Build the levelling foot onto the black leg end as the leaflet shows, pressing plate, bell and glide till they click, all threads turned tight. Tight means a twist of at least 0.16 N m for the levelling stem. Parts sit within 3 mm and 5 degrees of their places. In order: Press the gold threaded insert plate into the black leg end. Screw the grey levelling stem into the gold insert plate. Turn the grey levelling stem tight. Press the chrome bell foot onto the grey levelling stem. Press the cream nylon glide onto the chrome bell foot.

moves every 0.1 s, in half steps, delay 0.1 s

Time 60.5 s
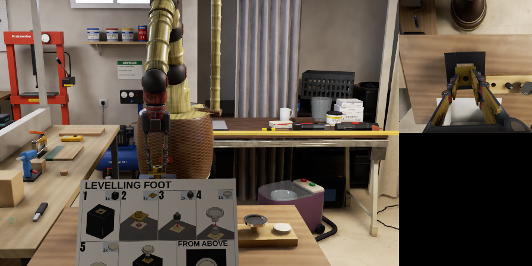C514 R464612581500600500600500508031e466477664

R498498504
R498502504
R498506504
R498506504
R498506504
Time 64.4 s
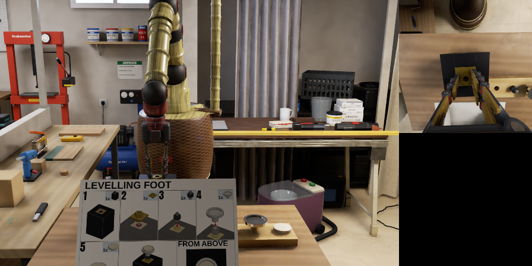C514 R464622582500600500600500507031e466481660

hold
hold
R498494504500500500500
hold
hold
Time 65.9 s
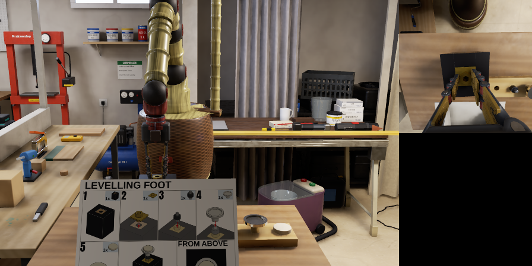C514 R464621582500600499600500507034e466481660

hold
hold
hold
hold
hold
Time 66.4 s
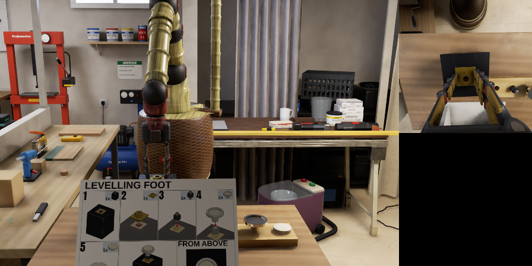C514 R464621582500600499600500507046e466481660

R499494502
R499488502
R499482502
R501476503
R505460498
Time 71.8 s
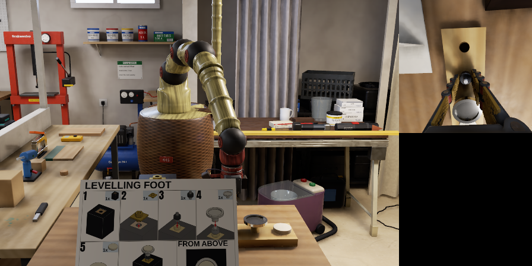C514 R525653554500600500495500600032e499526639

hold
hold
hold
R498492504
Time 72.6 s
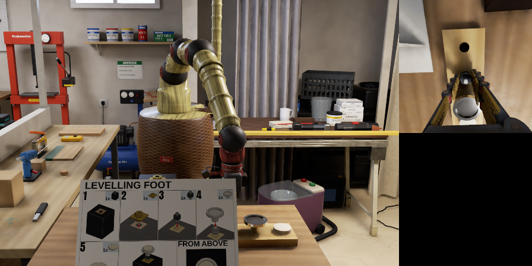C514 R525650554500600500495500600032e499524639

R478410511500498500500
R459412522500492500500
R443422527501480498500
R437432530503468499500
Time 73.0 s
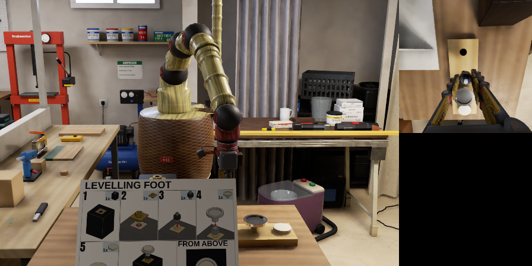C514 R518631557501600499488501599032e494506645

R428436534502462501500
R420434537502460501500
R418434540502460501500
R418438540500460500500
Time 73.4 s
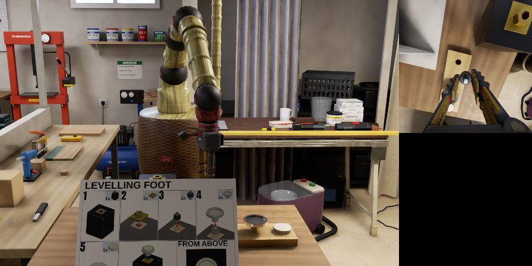C514 R505620563501600500464500593032e488495650

R421444538500460500500
R425450535502462501500
R425456535502466501500
R422458536502470501500
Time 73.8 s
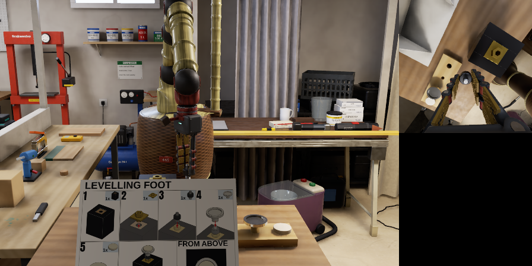C514 R489610571500600500440501580032e479483658

R412466542500470500500
R404478545500470500500
R415502541500470500500
R439520529502470501500
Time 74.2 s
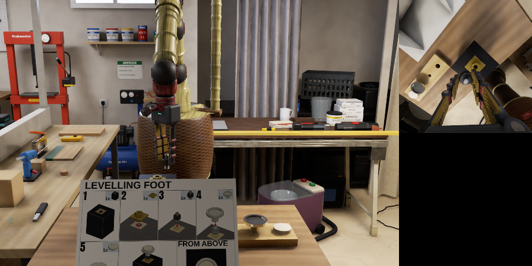C514 R471605579501600500424501565032e470475665

R468526517502478501500
R488522505499488502500
R498510504499494502500
R500500504
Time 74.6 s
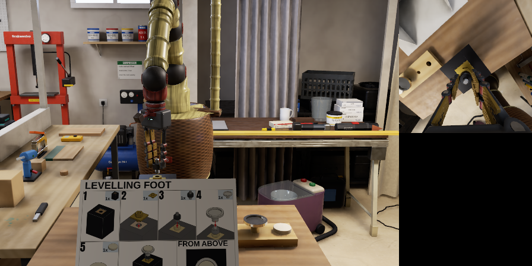C514 R465610582500600500416500553032e467476665

hold
hold
hold
hold
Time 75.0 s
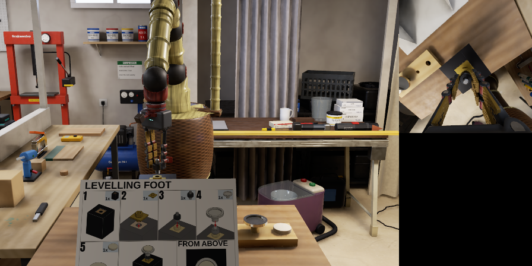C514 R465610582500600500415500553032e467476665

hold
hold
hold
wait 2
R499498502
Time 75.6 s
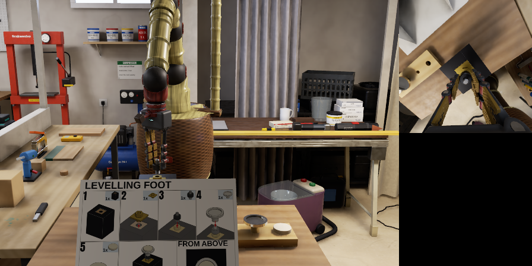C514 R465610582500600500415500553032e467476665

R499502502
R499506502
R496506503498500499500
R496506503
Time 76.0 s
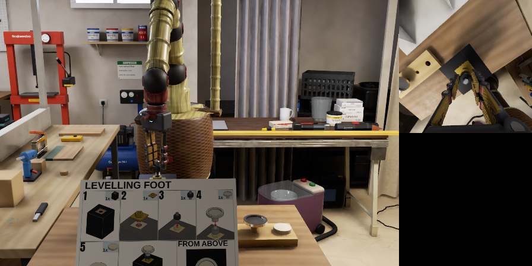C514 R465612582500600500415500553032e467477664

R496506503
R498508504
R498508504
R499504502
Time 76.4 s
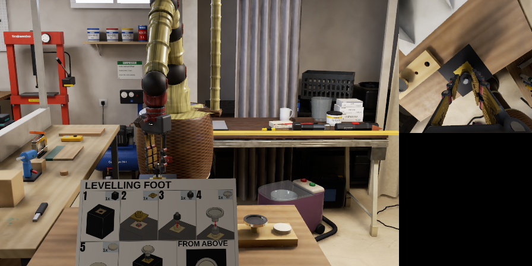C514 R465614582500600500415500553032e466478663

hold
R499502502
hold
hold
R499502502500544500500
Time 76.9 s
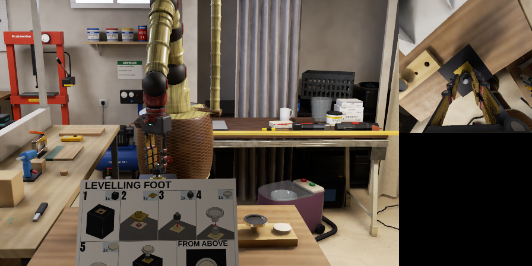C514 R465614582500600500415500553032e466478663

R499502502500588500500
R499502502500606500500
R499502502500608500500
R499502502500608500500
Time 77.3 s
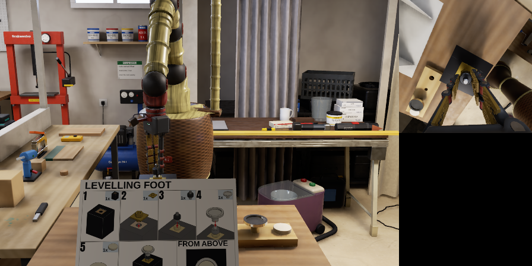C514 R464614582500600500450500587032e466478663

R501502503502608501500
R501502503502608501500
R501502503502608501500
R501502503502610501500
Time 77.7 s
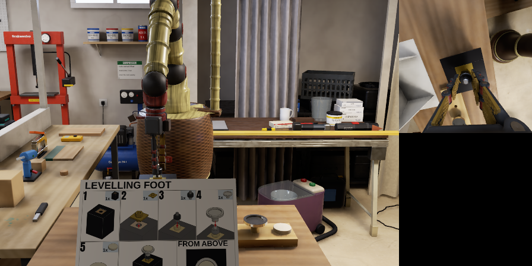C514 R464614582500600499534501594032e466478663

R501502503500610500500
R501502503501608498500
R501502503501608498500
R501502503500608500500
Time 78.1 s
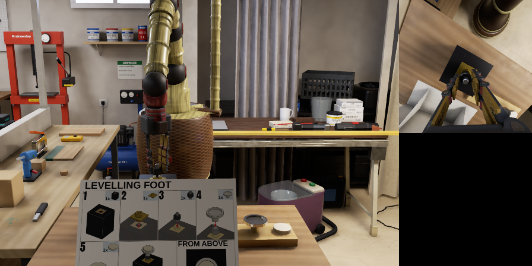C514 R464614582500600500586500551032e466478663

R501502503500610500500
R501502503500610500500
R502502501500608500500
R500502500500608500500
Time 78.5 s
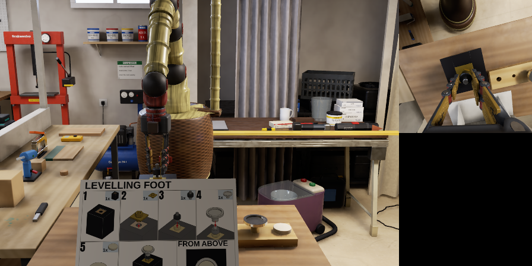C514 R464614582500600499594500466032e466478663

R500502500500608500500
R500502500502608501500
R500502500502610501500
R500502500502610501500
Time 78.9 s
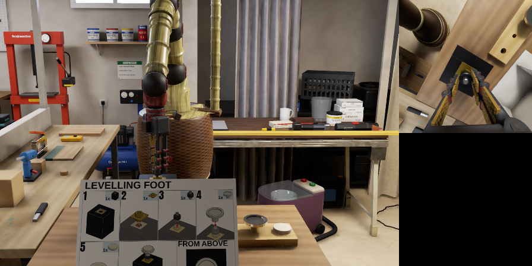C514 R464615582500600499552499415032e466478663

R500502500502608501500
R499502502502608501500
R499502502502608501500
R499502502502608501500
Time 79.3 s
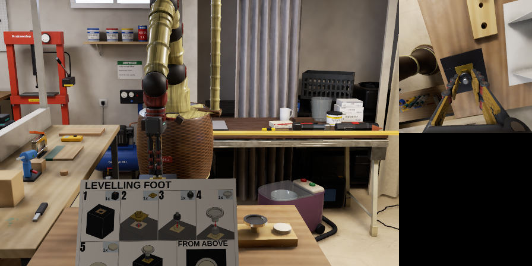C514 R465615582500600499468499405032e466478663

R499502502501608498500
R499502502501610498500
R499504502501602498510
R499504502501566498500
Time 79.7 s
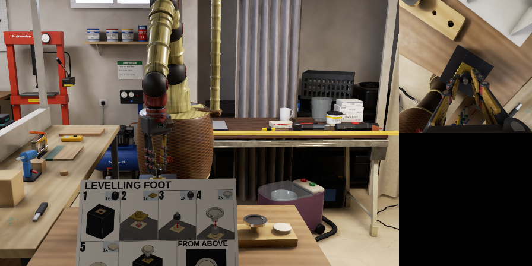C514 R465615582500600499415500447032e466478663

hold
hold
hold
R497492505500500500500
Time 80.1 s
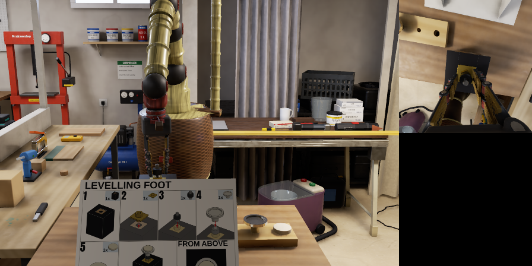C514 R465616581501600500404500473042e466479663

R499492506500494500500
R500496504500456500500
R498498504498412499500
R497498501498390499500
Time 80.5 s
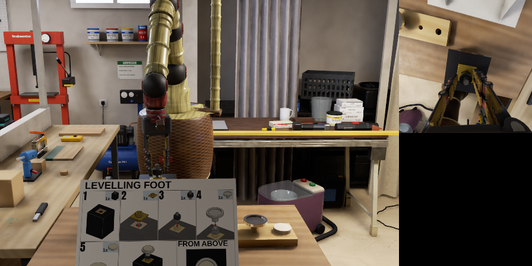C514 R465615582500600500411500454042e466479663

R496496503498388499500
R498496504500388500500
R498496504500386500500
R499496502498386499500
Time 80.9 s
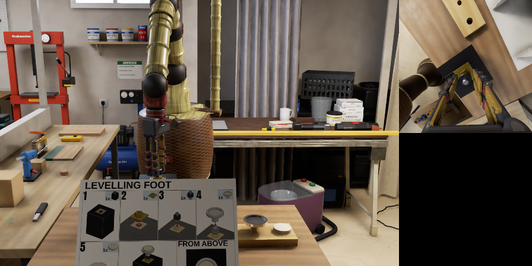C514 R465615582500600500473500404042e466479663

R498496504499388497500
R498496504501388498500
R496496503500386500500
R499498502498386499500
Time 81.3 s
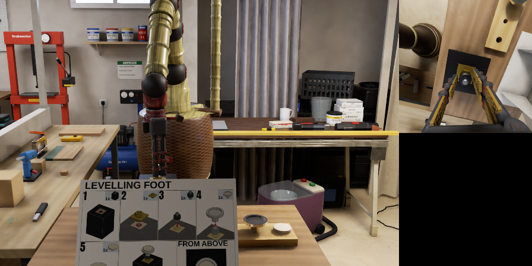C514 R465615582501600500543500410042e466479663

R498496504498388499500
R498496504498388499500
R498496504500386500500
R498498504500386500500
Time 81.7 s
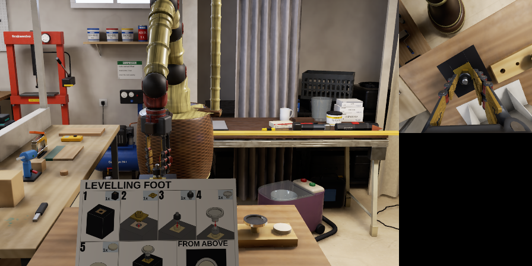C514 R465615582500600499598499481042e466479663

R499496502500388500500
R499496502499388497500
R498496504499386497500
R496496503498386499500
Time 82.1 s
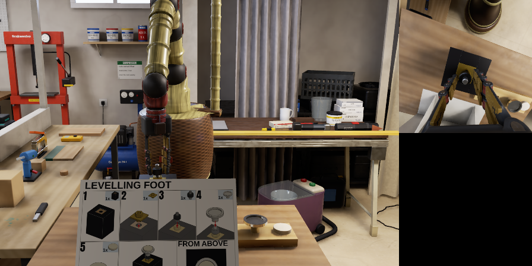C514 R465615582500600500587500550042e466479663

R496496503498388499500
R498496504498388499500
R498498504500386500500
R499496502500386500500
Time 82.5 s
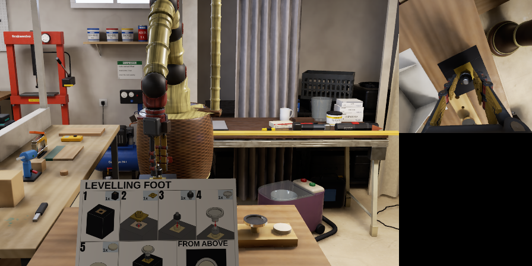C514 R465615582501600500512500599042e466479663

R499496502498388499500
R498496504498388499500
R498496504498386499482
R498496504498386499500
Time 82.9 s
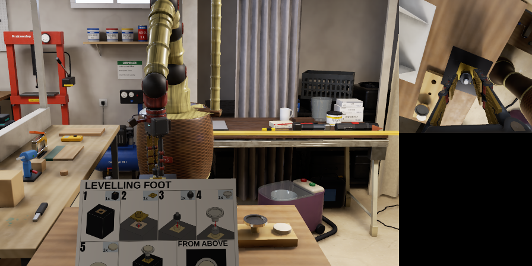C514 R465615582500600500435500576042e466479663

R499496502498394499500
R498496504500434500500
R499496502500474500500
hold
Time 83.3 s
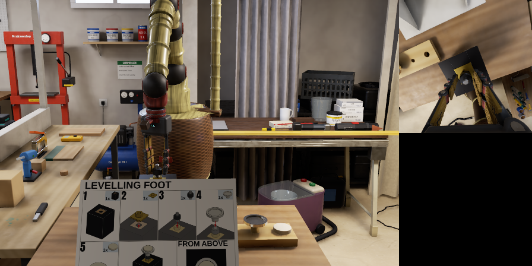C514 R465615582500600500404500527039e466479664

hold
hold
hold
R499496502500546500500
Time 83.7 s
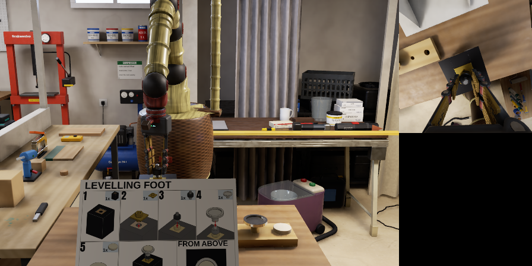C514 R465615582500600500403500525032e466479663

R499496502500592500500
R499496502500614500500
R499496502500616500500
R499496502500616500500
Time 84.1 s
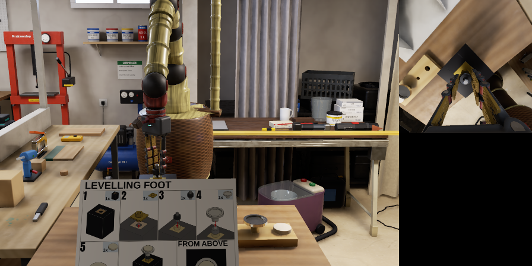C514 R464615582500600500436501577032e466479664

R499496502502614501500
R501496503502614501500
R501496503502616501500
R501496503503616499500
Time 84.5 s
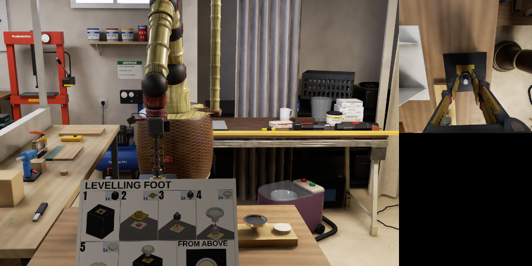C514 R464615582500600499513501599032e467479664

R501496503503614499500
R501496503503614499500
R501496503501616498500
R501496503501616498500
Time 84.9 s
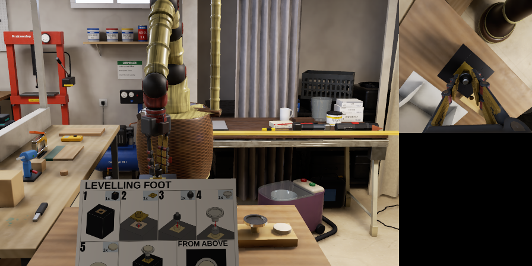C514 R464615582500600500575500566032e467479664

R501496503501616498500
R501496503500616500500
R502496501500616500500
R502496501500614500500
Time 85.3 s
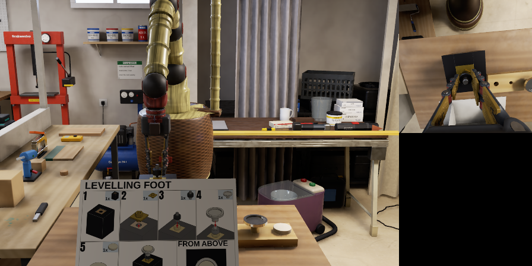C514 R464615582500600500599500490032e467479664

R500496500500614500500
R500496500500616500500
R500496500502616501500
R500496500502616501500
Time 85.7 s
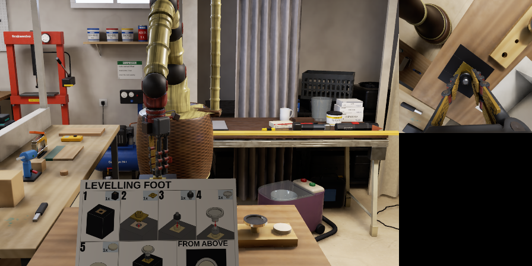C514 R464615582500600499560499420032e466479664

R500496500502614501500
R500496500502614501500
R499496502502616501500
R499496502503616499500
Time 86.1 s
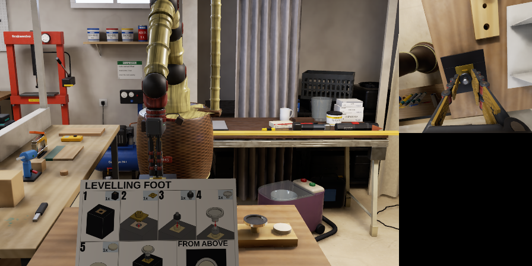C514 R465616582500600499482499402032e466479664

R499496502503616499500
R499496502503614499500
R499496502501606498510
R499496502501570498500
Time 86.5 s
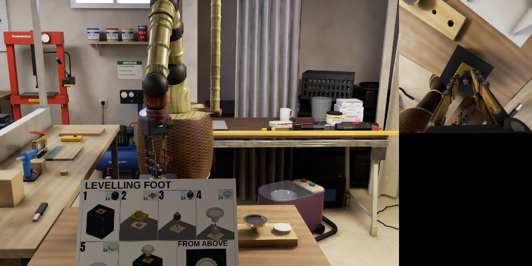C514 R465616582500600500415500447032e467479664

hold
hold
hold
R498498504500500500500
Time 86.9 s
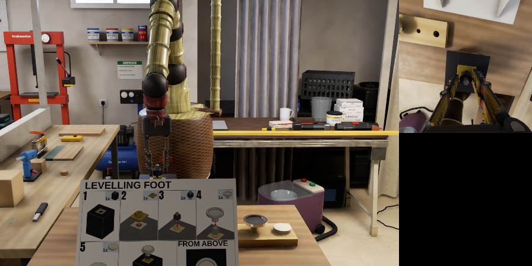C514 R465616581500600500403500475041e466479663

R498496504500492500500
R498496504500454500500
R496496503498414499500
R498498504498394499500
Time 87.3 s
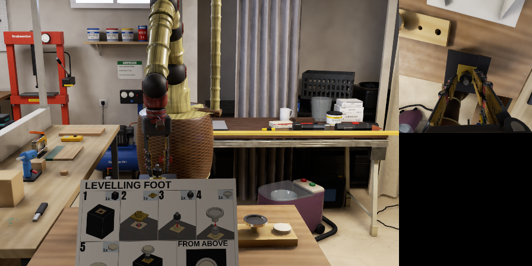C514 R465616582500600500407500462042e466479663

R498496504500390500500
R498496504500390500500
R499496502499390497500
R498496504499390497500
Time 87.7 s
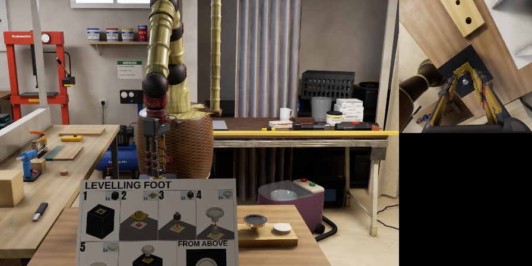C514 R465616582500600500461500408042e467479663

R496496503498390499500
R496496503500388500500
R499496502500388500500
R499496502498390499500
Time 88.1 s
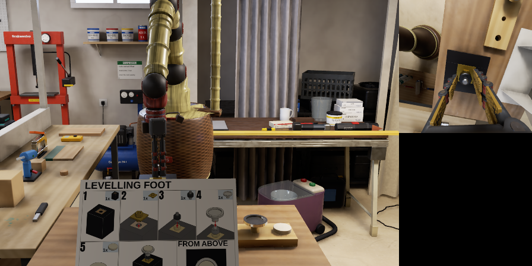C514 R465616582500600500549500413042e466479663

R498498504498390499500
R498496504500390500500
R498496504500390500500
R499496502499390497500
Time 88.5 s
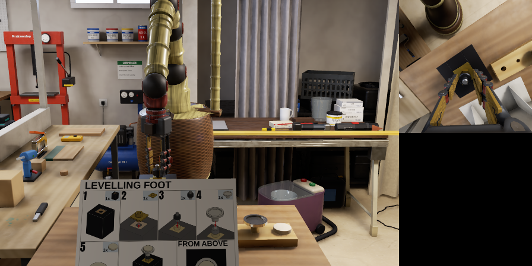C514 R465616582500600500593500464042e466479664

R498498504499388497500
R496496503498388499500
R498496504500390500500
R498496504500390500500
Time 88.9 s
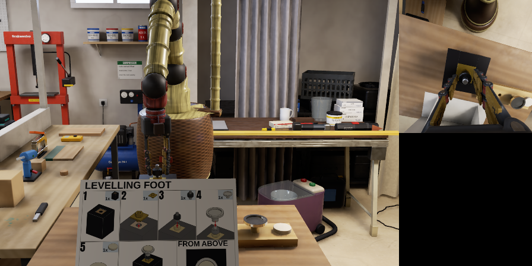C514 R465616582501600500590499543042e466479664

R498498504498390499500
R498498504498390499500
R498496504498390499500
R499496502498388499500
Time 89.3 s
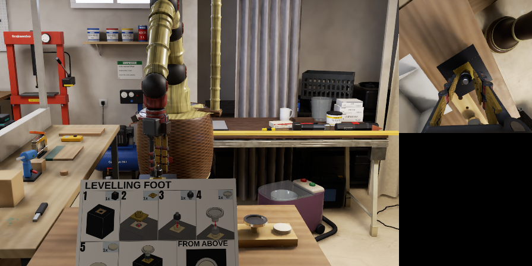C514 R465616582500600500522500597042e466479664

R499496502498388499482
R498496504500390500500
R498496504500398500500
R498498504500434500500
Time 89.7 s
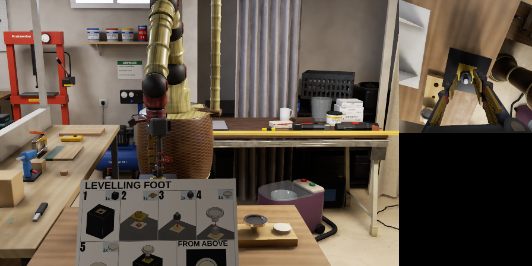C514 R465616582500600500454500589042e466479664

R498498504498474499500
Re499500481
R499496502
hold
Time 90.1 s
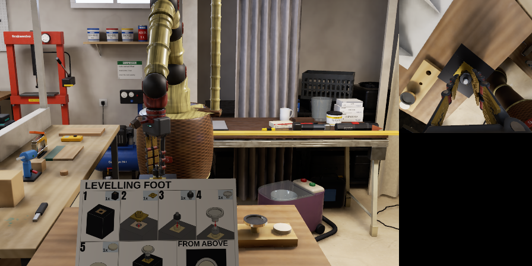C514 R465616582500600500430500571032e466479663

hold
R499496502500546500500
R499496502500590500500
R499496502500610500500
